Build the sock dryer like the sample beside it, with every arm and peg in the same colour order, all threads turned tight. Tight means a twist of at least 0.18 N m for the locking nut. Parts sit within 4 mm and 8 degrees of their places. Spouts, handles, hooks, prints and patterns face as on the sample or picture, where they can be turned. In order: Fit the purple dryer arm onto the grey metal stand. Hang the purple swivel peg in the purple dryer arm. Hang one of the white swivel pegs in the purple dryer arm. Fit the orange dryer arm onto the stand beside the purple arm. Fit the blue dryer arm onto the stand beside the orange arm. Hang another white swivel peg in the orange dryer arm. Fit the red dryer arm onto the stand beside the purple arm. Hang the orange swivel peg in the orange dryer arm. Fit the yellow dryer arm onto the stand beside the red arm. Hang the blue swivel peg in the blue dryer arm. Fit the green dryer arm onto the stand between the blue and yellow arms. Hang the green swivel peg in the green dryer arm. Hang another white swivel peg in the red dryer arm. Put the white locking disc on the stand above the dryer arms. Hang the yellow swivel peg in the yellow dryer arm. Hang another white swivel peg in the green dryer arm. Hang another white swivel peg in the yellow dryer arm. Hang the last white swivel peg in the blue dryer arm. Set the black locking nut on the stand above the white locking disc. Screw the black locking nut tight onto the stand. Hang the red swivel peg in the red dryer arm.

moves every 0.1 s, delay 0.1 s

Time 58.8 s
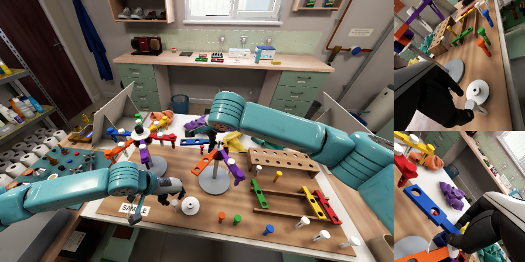C541 R514588343507600504492497600003t518534624i516559625m507545563e581554293 L480629308500600500411500454017t514476624i515430625m507456574e389577277 E508541

R502494499
R501494500
hold
hold
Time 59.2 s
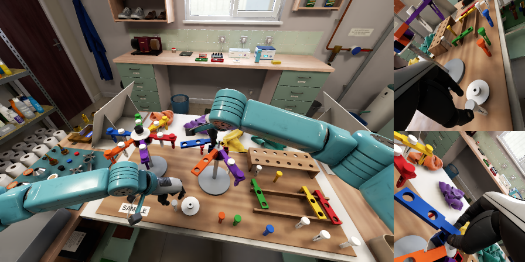C541 R514587343507600504492497600002t515534624i517559625m507545563e581553293 L480629308500600500411499454017t514476624i515430625m507456574e389577277 E508541

hold
R500500500500501500500
R500499500500503501500
R500499500500504502500
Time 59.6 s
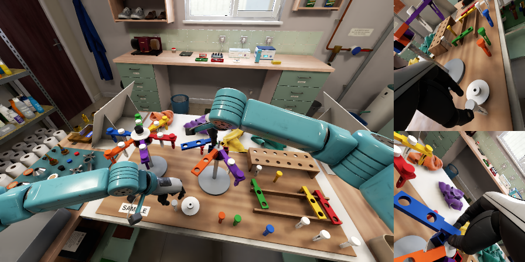C541 R514587343507600504493497600002t514534624i517559625m507545563e581553293 L480629308500600500411499454017t514476624i515430625m507456574e389577277 E508541

R500500500500505502500t504520493
R500501500501505502500
R499501500501505502500
R499500500500505502500
